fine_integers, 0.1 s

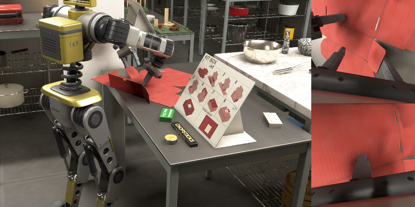R 461 13 817, -35 35 -87, -2 92 39, 0. L 521 159 870, 1 -56 -83, -2 83 -56, 83. Base. Camera -1051 -1400 1583, 69 61 -39, 67 -74 2
46053,1289,81714,1293,-27341,-5439,0,52061,15902,86967,-319,29982,-9100,8312,0,0,0

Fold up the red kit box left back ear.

45736,1134,80447,1252,-27356,-5276,0,52255,14034,87925,-303,29972,-9080,5700,0,-3,-2
